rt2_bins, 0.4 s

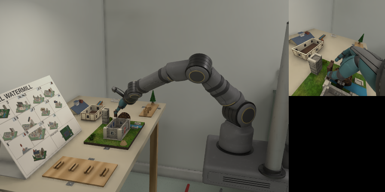R 612 -101 86, 58 0 -81, 1 -100 1, 24, tips 13 14 105, 13 65 106, 5 37 62. Base. Camera 155 1111 566, 25 -92 -30, -97 -26 1

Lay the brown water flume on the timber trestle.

0 123 128 146 128 128 128 179 128 128 128 128 128 128 128 128 128 128 128 128
